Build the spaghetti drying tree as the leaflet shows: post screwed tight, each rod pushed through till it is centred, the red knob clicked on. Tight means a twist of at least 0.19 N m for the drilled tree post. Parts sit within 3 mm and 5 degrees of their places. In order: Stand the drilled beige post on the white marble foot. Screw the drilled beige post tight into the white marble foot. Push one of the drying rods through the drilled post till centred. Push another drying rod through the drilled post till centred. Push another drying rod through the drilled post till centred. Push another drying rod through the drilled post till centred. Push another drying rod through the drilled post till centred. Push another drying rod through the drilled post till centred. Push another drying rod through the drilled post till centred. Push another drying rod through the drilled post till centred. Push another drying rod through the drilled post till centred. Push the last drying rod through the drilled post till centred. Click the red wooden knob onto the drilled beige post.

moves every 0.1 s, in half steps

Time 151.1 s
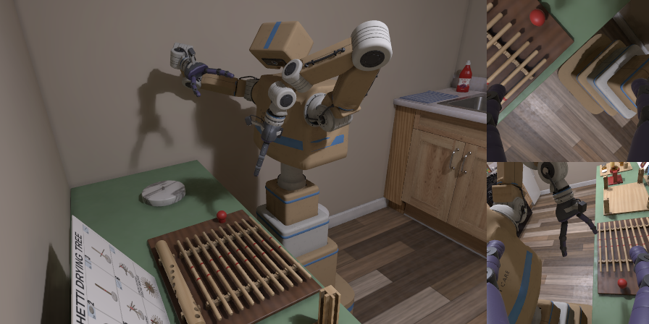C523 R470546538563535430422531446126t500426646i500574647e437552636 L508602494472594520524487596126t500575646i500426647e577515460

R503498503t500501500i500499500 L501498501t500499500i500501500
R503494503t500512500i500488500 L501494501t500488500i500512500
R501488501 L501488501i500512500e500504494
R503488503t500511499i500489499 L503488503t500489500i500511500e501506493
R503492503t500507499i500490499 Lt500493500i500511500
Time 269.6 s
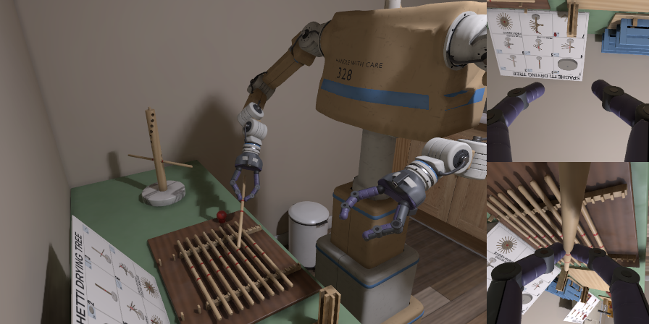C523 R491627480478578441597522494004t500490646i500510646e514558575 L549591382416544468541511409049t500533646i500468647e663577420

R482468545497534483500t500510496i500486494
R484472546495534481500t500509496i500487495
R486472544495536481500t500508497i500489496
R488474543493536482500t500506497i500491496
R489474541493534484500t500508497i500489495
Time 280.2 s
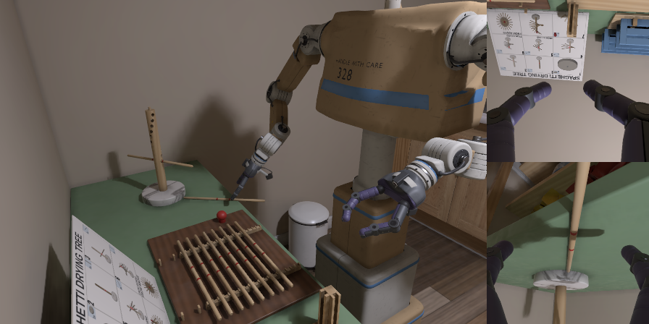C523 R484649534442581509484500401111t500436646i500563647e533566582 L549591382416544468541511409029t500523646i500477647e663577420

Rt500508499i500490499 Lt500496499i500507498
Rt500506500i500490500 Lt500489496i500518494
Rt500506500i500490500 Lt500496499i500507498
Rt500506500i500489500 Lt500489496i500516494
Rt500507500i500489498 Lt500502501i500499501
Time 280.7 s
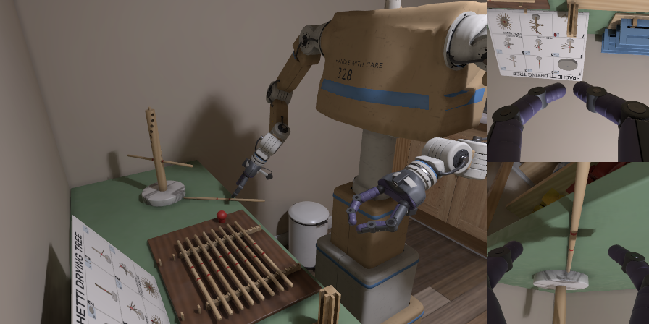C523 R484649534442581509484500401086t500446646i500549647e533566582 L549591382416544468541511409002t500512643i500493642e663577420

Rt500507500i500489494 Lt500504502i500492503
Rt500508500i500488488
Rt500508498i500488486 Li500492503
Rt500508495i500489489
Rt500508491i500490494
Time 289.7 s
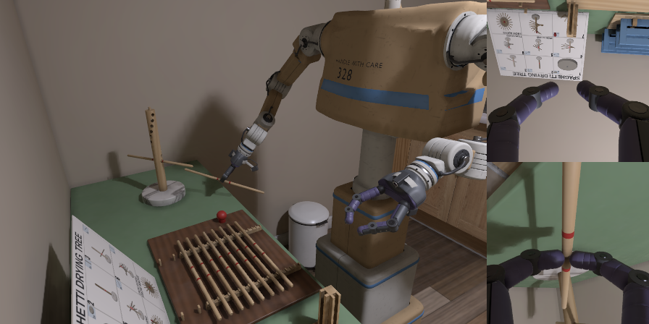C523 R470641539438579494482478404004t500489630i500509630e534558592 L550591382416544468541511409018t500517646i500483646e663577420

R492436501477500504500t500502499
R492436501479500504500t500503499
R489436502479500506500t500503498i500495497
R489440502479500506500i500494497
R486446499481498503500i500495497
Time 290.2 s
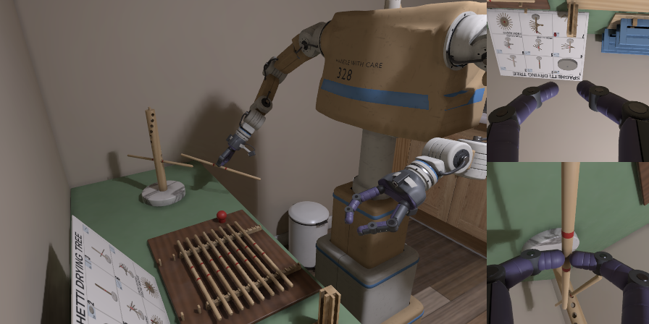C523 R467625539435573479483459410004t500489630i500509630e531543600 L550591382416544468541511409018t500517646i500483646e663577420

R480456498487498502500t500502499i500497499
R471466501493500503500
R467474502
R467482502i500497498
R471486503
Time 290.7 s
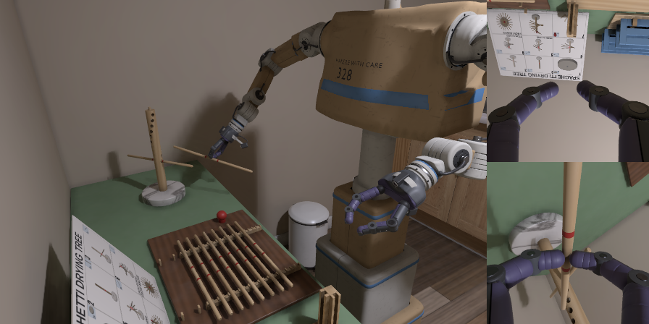C523 R459617539434571474484453413004t500489630i500509631e527536601 L550591382416544468541511409018t500517646i500483646e663577420

R475492504
R479494502
R484496501
R489496502
R496496501
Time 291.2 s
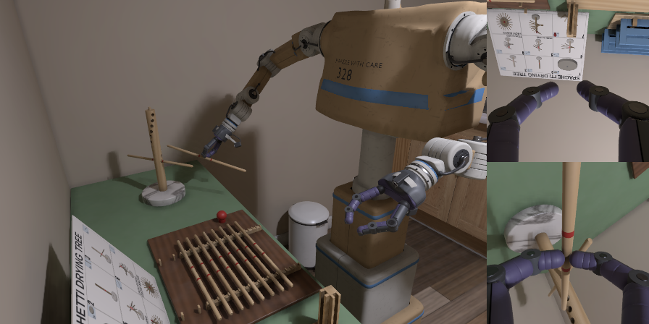C523 R453617540434571474484453413004t500489630i500509631e526537600 L550591382416544468541511409018t500517646i500483646e663577419

hold
hold
R502496498
R502496498500500498500
R502496498499496492500
R502494500497492485500
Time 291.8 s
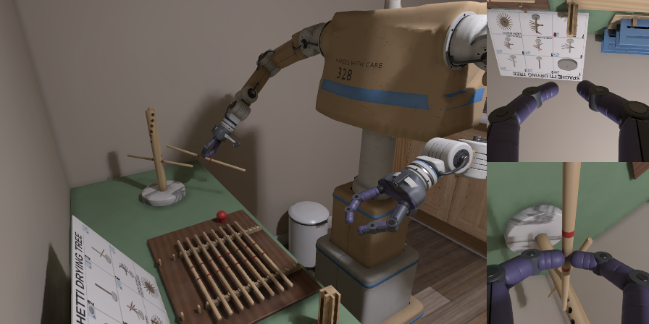C523 R453617540436572473484454413004t500489630i500509631e525536600 L550591382416544468541511409018t500517646i500483646e663577419

R502492500496486479500
R502490502495484473500
R504490503495486473500i500496498
R504492501496490479500
R504494501498494487500
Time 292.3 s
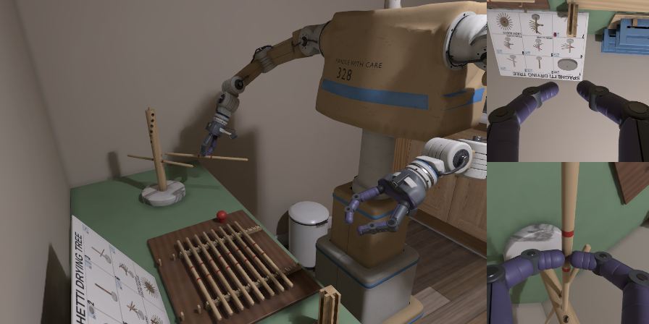C523 R453616540456582464484453413004t500489630i500509630e521532599 L549591382416544468541511409018t500517646i500483646e663577419

Ri500497499
hold
hold
Ri500497498
R498498500
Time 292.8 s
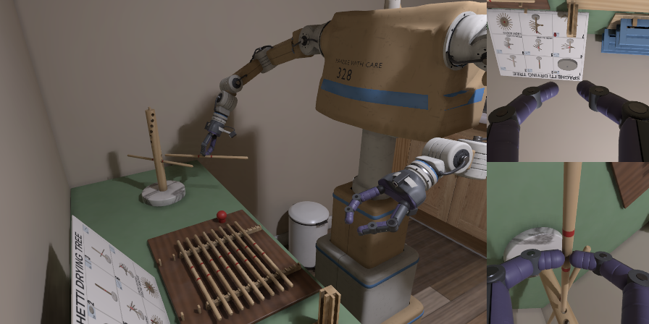C523 R454616540458583463484453413004t500489630i500509631e521532599 L550591382416544468541511409018t500517646i500483646e663577419

R494500499
R492500499
R494500501
R494498501
R492498501
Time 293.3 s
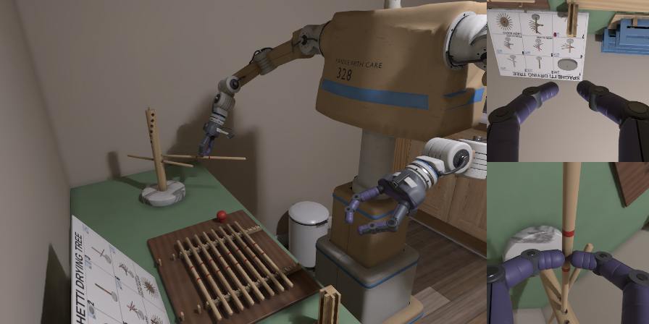C523 R451616541458583463484453413004t500489630i500509631e520535598 L549591382416544468541511409018t500517646i500483646e663577419

R492496501
R492496501
R492496501
R491496503
R494496501
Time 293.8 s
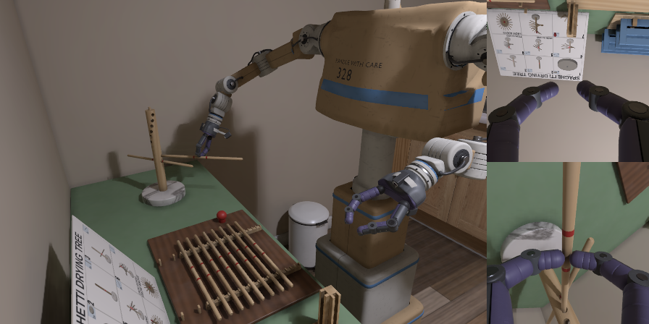C523 R448616541458583463484453413004t500489630i500509631e520536596 L550591382416544468541511409018t500517646i500483646e663577419

R492496501
R491496503
R491496503
R492496501
R492496501
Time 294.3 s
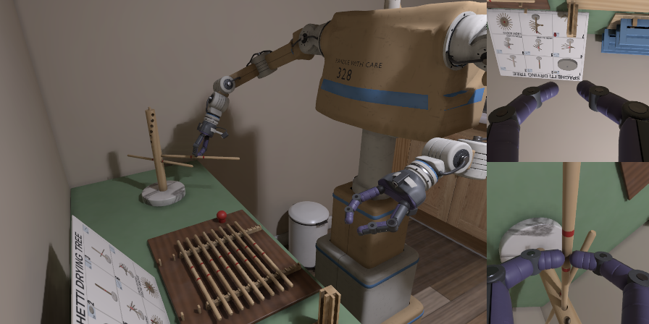C523 R445616542458583463484453413004t500489630i500509631e519538595 L550591382416544468541511409018t500517646i500483646e663577419

R492496501
R494496501
R494498501
R491496503
R492496501
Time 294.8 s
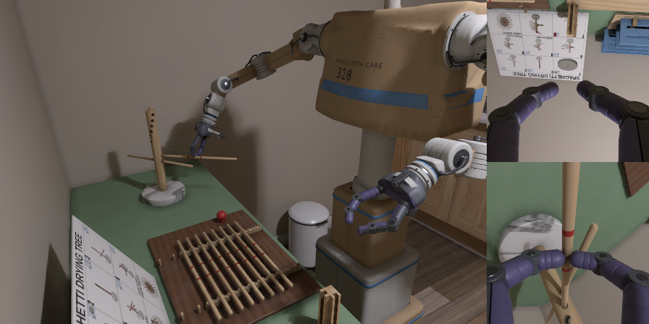C523 R443616542458583463484453413004t500489630i500509631e517539593 L550591382416544468541511409018t500517646i500483646e663577419

R494496501
R494496501
R491496503
hold
hold
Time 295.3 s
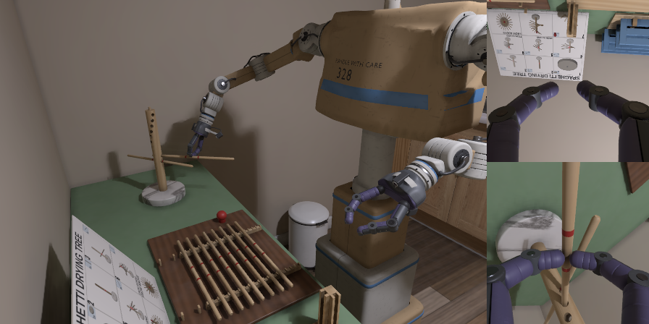C523 R440617543458583463484453413004t500489630i500509631e516540592 L550591382416544468541511409018t500517646i500483646e663577419

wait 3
R502494498
hold
hold
R504496499
hold
hold
R498496500
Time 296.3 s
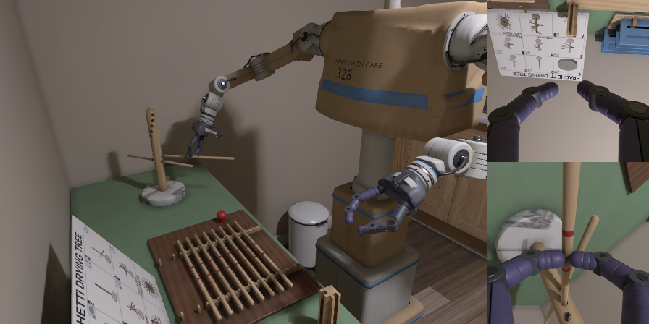C523 R440616543458583463484453413004t500489630i500509631e516540592 L550591382416544468541511409018t500517646i500483646e663577419

R491496503
R487494504500498498500
R483494505
R479494506
R479494506500500498500
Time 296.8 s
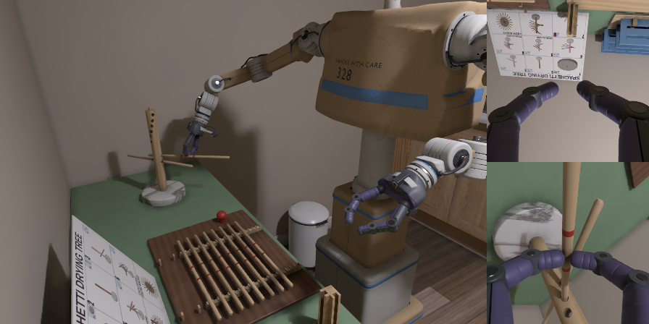C523 R435616544459583463484453413004t500489630i500509631e513541589 L549591382416544468541511409018t500517646i500483646e663577419

R473494505
R468494506
R466496506
R464496506
R462496505
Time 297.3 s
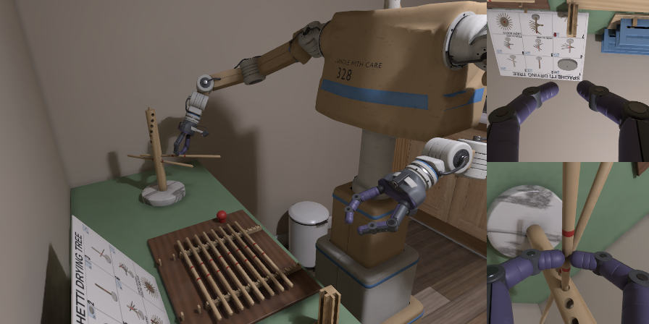C523 R426616546460584462484453413004t500489630i500509631e507542581 L550591382416544468541511409018t500517646i500483646e663577420

R464496506
R464496506
R469498504i500496498
R476504498500502500500t500503498e456476429
R477496504i500495497e463472434
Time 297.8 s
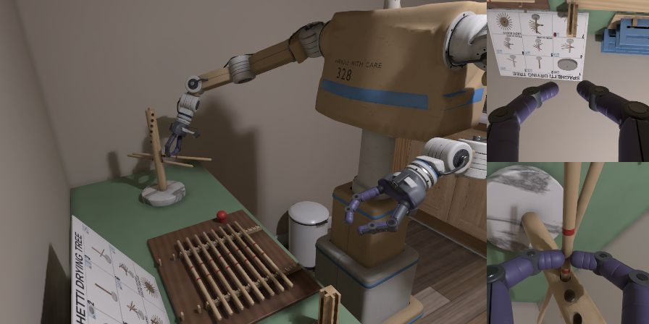C523 R417617546460584462483453413004t500489630i500509631e496538566 L550591382416544468541511409018t500517646i500483646e663577420

R482488509502500502500i500494497e479480460
Ri500495497e493492484
Rt500502499i500497498
R504496501502502500500
hold
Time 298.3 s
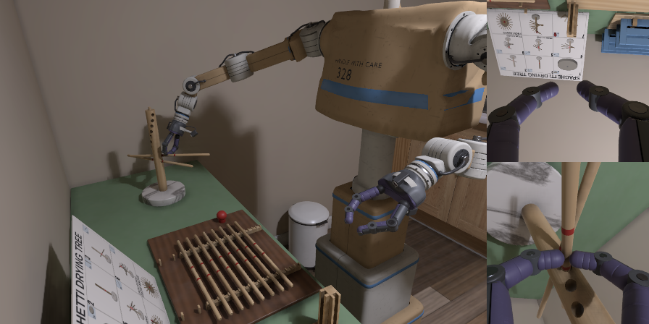C523 R415616548460584463484453413004t500488630i500509631e494535561 L550591382416544468541511409018t500517646i500483646e663576420

hold
Ri500498499
Rt500501500i500499500
Rt500499500i500501500
Rt500496500i500503500
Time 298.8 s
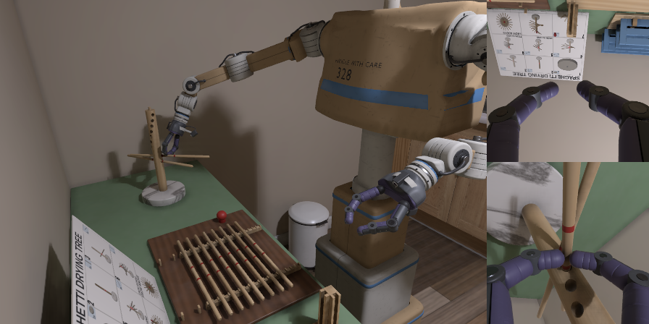C523 R415616548460584463484454413004t500488630i500509631e494535561 L550591382416544468541511409018t500517646i500483646e663576420

Rt500494500i500506500
Rt500493500i500509500
hold
hold
hold
hold
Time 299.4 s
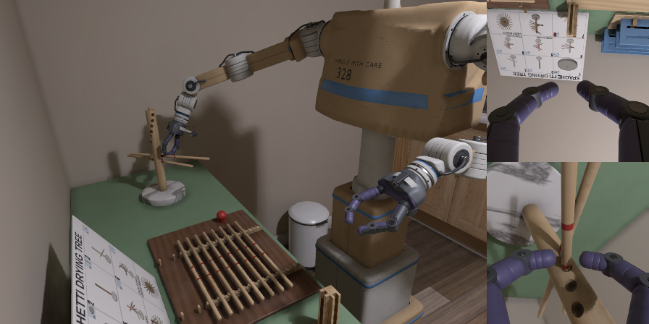C523 R415616548460584463484454413022t500480630i500519631e494535561 L550591382416544468541511409018t500517646i500483646e663576420

hold
hold
R506492499
R505482505
R511478508498500500500
R521480510495502503500
